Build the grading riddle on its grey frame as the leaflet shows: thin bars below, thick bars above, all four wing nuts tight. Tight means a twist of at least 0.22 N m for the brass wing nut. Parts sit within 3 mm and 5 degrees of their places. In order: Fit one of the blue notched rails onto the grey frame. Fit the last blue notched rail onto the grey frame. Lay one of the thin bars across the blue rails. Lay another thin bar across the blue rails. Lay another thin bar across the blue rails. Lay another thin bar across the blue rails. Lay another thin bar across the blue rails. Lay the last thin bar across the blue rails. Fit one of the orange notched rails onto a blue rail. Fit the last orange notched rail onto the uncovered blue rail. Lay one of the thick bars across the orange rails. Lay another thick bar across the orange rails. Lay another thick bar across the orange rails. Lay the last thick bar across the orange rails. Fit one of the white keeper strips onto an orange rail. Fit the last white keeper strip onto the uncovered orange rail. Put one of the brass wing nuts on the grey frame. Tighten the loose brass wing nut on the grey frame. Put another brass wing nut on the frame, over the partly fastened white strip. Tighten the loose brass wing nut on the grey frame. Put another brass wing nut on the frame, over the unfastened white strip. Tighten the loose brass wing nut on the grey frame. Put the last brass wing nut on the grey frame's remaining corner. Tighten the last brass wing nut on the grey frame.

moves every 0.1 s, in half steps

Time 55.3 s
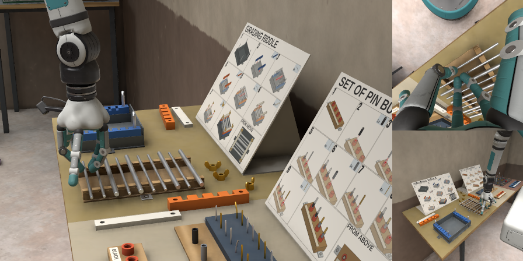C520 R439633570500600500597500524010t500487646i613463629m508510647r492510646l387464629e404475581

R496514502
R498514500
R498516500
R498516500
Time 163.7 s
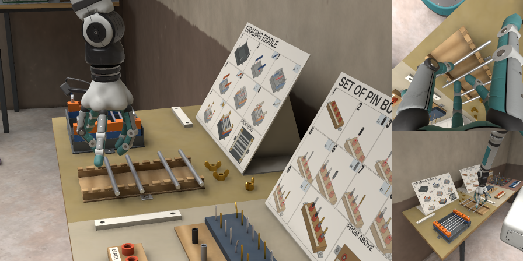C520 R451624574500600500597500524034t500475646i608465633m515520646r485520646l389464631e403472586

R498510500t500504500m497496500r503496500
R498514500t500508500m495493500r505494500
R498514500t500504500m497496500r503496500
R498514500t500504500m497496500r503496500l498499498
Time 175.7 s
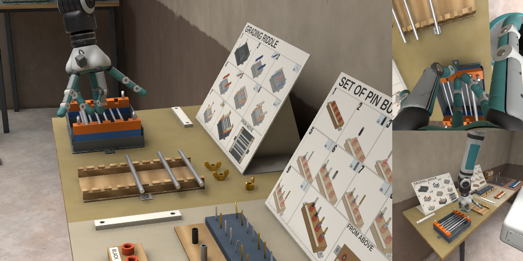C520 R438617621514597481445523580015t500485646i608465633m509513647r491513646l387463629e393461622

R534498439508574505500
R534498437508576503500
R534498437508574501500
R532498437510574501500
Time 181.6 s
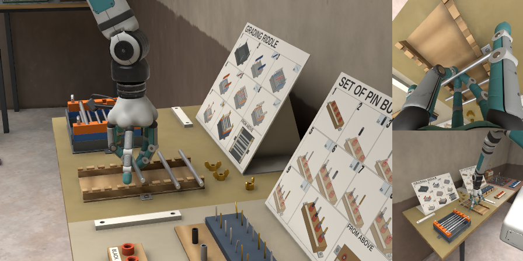C520 R463632577500600500597500524007t500488647i600468640m507509646r493509646l401468640e411483587

R480446546499500508500i499500500m495494496l505502503
R471456576499498510500i499500500l506502504
R463472593499498514500
R458482603499500516500
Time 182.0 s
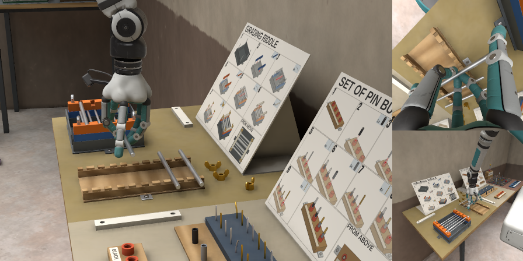C520 R457624594492600499597508525007t500488647i595469643m506509646r493509646l406470644e408475596

R458486605500500516500
R458486605501500514500
R458486603500500516500
R458486603500500516500
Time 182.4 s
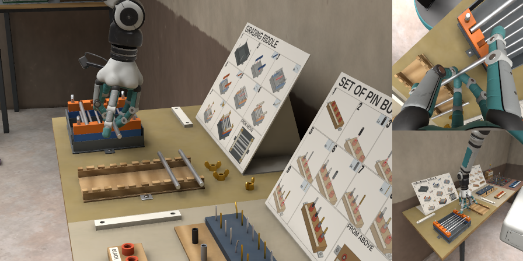C520 R448621616481598498595519525007t500488647i595469643m506509646r493510646l407470644e407473609

R460484603500500516500
R460484603500500516500
R460486603500500516500
R460488601501500514500
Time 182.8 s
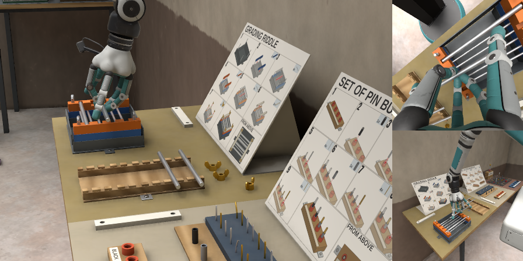C520 R439619638470595497592530525007t500488647i595469643m506509646r493510646l407470644e404474622

R463488595501500514500
R469500577501500512500
R479520552501500508500
R487530527502500504500
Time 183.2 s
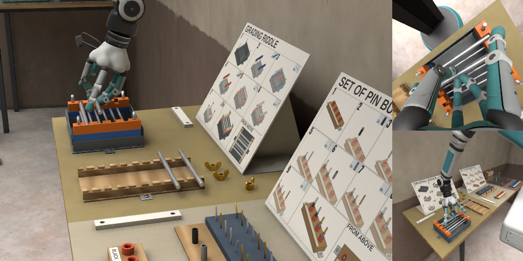C520 R433621653463593496590537524007t500488647i595469643m506509646r493510646l407470644e404477632

R495526508502500502500
R500516500m495493495r503496497l499500499
R500506496
hold
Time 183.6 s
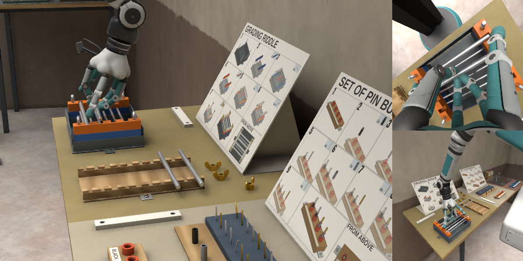C520 R433624654462593497590537525007t500488647i595469643m506509646r493510646l407470644e405480633

Rl502500501
hold
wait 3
R500498496
hold
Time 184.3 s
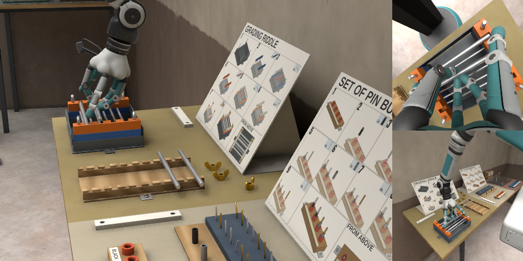C520 R433624653463593497590537525007t500488647i595469643m506509646r493510646l409470645e405480633

hold
hold
R498506498
R498514496
R499514494
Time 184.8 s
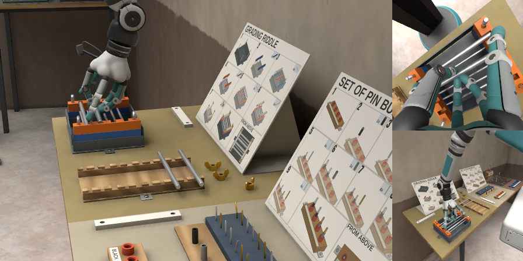C520 R433626653462593497590537525007t500488647i595469643m506509646r493510646l409470645e406482633

R499508492
R499504494500502500500
R499502494498502500500
R500502496496500500500t499508495m495492495r503497498
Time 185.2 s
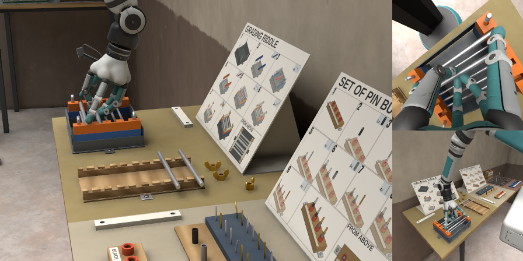C520 R433627652462593496590537523007t500488647i595469643m506509646r493510646l409470645e407483633

R498502498496500500500
R498502498496500498500
R498502498494500497500
R498502500
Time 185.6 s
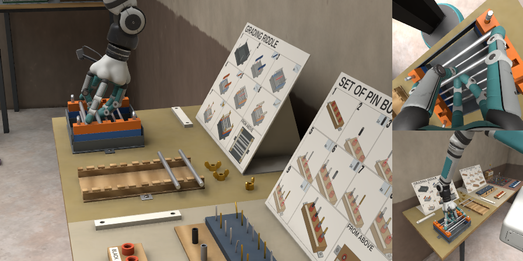C520 R433628652463593493590537522007t500488646i595469643m506509646r493510646l409470645e407483634

R500502500498500500500
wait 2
R498498498
Rt499508496
R498500498500500500500t499506497i504499497m496494496r502497498
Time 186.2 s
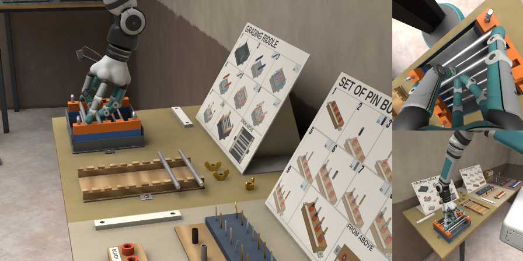C520 R433629653463593492590537522007t500488646i595469643m506509646r493510646l408469644e407484635

Rt500502499i501500499m499498499r501499500
Rt500500499i501500500m500501500r500501500l501500500
Rt500499500l501500500
Rm501501500r499501500l500500501
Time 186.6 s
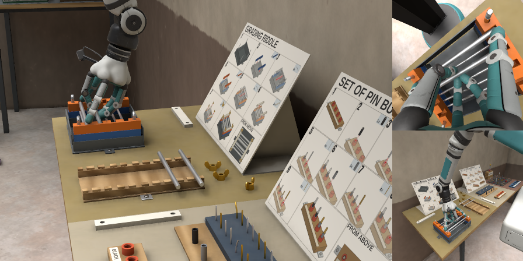C520 R433629653463593492590538522010t500487647i594470644m507511647r492511647l409469644e407484635

Rt500499500r499501500
Rt500499500i503499498m501501500l496499498
Ri503499498
R500496498m501501500l497500497
